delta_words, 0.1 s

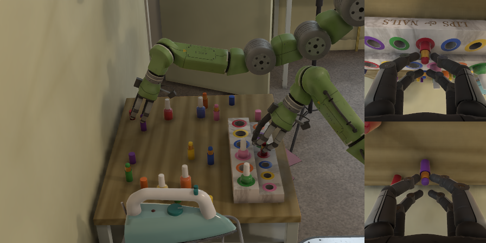R -200 884 1521, -43 90 1, -1 0 -100, 16, tips 18 -16 147, 18 16 147, -18 13 147, -18 -12 147. L 190 872 1298, -57 82 1, -3 -1 -100, 20, tips 18 17 147, 18 -19 147, -18 -10 144, -18 10 144. Base. Camera 946, -3 52 86, 100 5 0

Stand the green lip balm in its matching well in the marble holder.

R right 0 close 16t500512495i500485494m500487494r500513493 L left 6 up 25 open 6t500502500i500498500m500491502r500509502 B500500500
